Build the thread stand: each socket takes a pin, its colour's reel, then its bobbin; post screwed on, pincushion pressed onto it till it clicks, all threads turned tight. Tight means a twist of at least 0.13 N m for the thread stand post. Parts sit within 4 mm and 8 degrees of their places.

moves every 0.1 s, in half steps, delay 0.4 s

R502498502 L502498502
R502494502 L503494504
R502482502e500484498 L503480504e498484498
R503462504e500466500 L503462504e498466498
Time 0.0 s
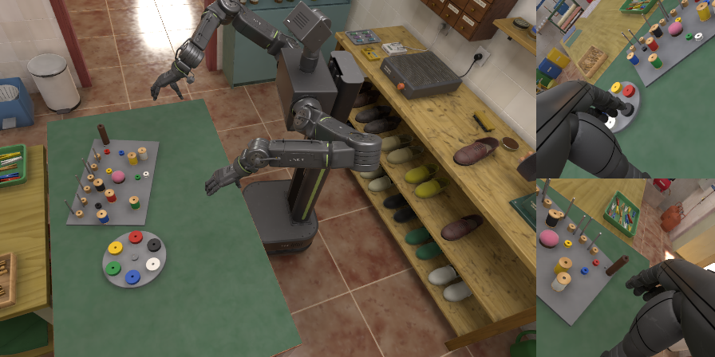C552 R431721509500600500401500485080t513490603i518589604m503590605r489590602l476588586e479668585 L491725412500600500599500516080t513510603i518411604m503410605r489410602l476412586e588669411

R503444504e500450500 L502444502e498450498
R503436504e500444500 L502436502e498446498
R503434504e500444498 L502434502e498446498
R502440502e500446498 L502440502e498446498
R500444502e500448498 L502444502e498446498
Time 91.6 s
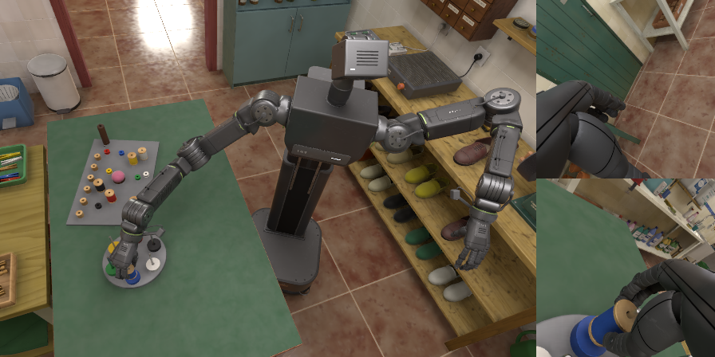C552 R422767355496599487466487407027t513518604i520557605m506558605r491535547l482535542e462732450 L658703356500600500518500598080t513510603i518411604m503410605r489410602l476412586e692648447

hold
Rt501509498i500497499m499496499r500501500
R500500502500502500500t500503500i500499500m500499500
R500500502500506500500t500499500i500501500m500501500r500499500
R500500502500508500500t500499500i500501500r500499500
R500500502500510500500t500498500i500502500m500502500
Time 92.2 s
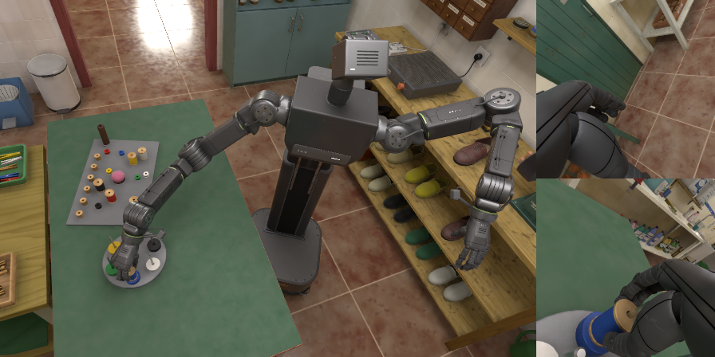C552 R422770355495599487466486407027t513518604i520557605m506558605r491535547l482535542e463733450 L658703356500600500518500598080t513510603i518411604m503410605r489410602l476412586e692648447

R500498502500510500500t500498500i500503500m500502500
R502494502500508500500t500495500i500506500m500506500r500500501l500499501
R502476502500506500500i500506500m500506500r500500503l500499503
R501452504t500497500r500501504l501498503
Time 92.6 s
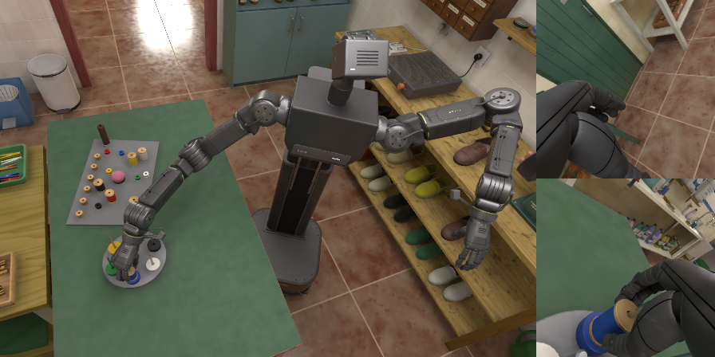C552 R422770355495599487464487408029t513517605i520559605m505559605r492535547l482535542e463733450 L658703356500600500518500598080t513510603i518411604m503410605r489410602l476412586e692648447

R494420511502506500500t500499500r500499505l501499504
R487398522502508498500r500500503l500499502
R471406551504510497500r500500503
R453430582503510495500r500500502l500500501
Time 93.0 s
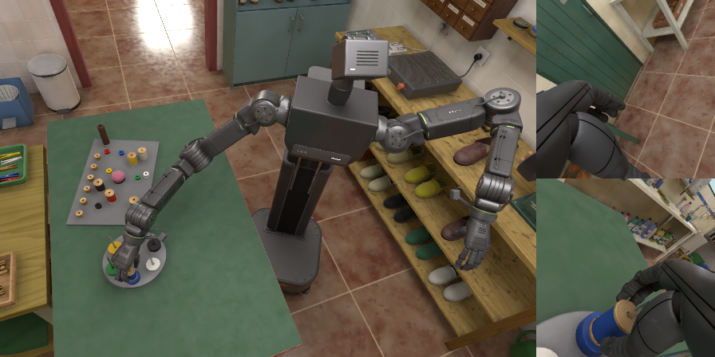C552 R422769355495599488459487410039t513513605i520564605m505565605r492534548l482534544e464734450 L658703356500600500518500598080t513510603i518411604m503410605r489410602l476412586e692648447

R438472606505510495500
R432500617506510497500r500500501l500500501
R430520619506508497500r500500501l500500501
R430526619504508497500l500500501
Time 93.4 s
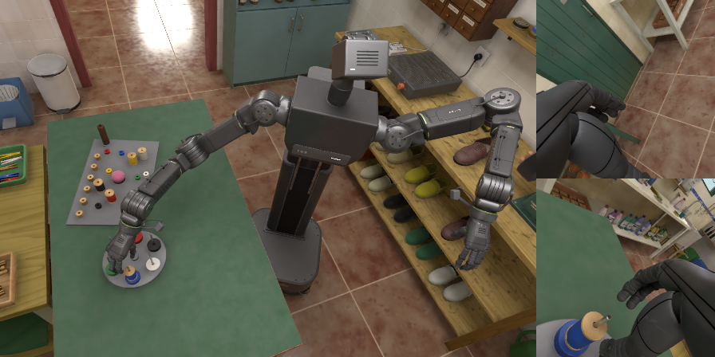C552 R420754359495599489455488412042t513512605i520566605m505566605r492534553l482533547e460729452 L658703356500600500518500598080t513510603i518411604m503410605r489410602l476412586e692648447

R430528619504508497500l501500501
R431528621504510497500l501500501
R431528621506510497500
R429530621506510499500l500500501
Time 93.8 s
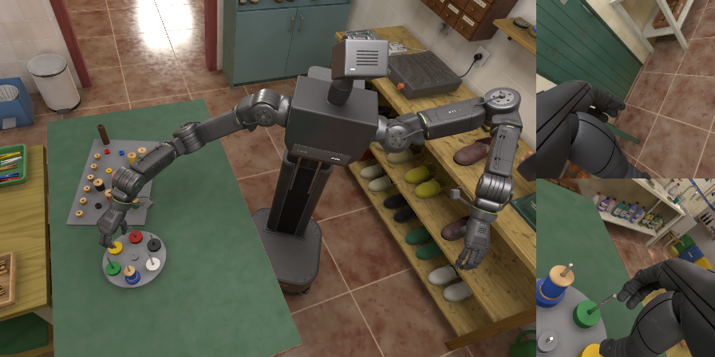C552 R411751375496600492450491414042t513512605i520566605m505566605r492534555l482533548e456726466 L658703356500600500518500598080t513510603i518411604m503410605r489410602l476412586e692648447

R429530621506510499500
R429530623506510499500
R431528623506510497500
R431528621504510497500
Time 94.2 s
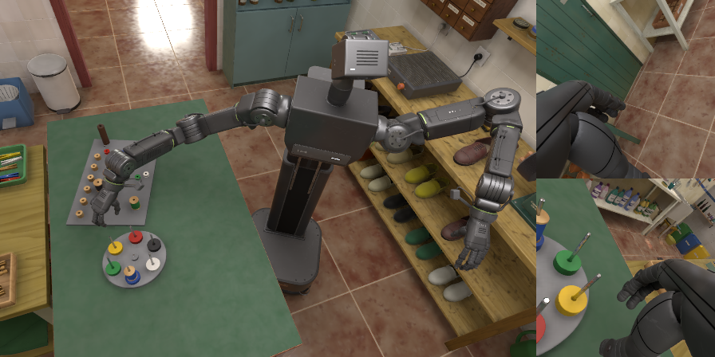C552 R399756395498600493446493416042t513512605i520566605m505566605r492534555l482533549e457726477 L658703356500600500518500598080t513510603i518411604m503410605r489410602l476412586e692648447

R434528617504508499500
R437526610504508499500
R450522590504506499500
R463516566504506499500
